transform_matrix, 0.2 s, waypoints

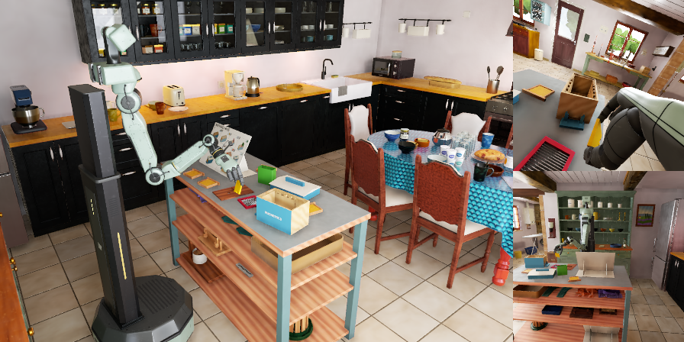R 463 -362 159, 25 -24 -94, -23 -96 18, 36, tips 20 18 148, 20 93 150, 8 54 76, -14 51 68. Base. Camera -694 -1856 1007, 60 70 -39, 76 -65 -1
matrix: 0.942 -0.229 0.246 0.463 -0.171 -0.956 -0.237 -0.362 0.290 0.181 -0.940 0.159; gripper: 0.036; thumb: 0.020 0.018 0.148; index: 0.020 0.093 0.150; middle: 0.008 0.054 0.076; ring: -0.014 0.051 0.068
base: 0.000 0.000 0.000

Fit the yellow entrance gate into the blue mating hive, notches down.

matrix: 0.852 -0.448 0.270 0.476 -0.342 -0.868 -0.361 -0.382 0.397 0.215 -0.892 0.157; gripper: 0.021; thumb: 0.021 0.035 0.146; index: 0.022 0.076 0.147; middle: 0.008 0.053 0.076; ring: -0.013 0.051 0.068
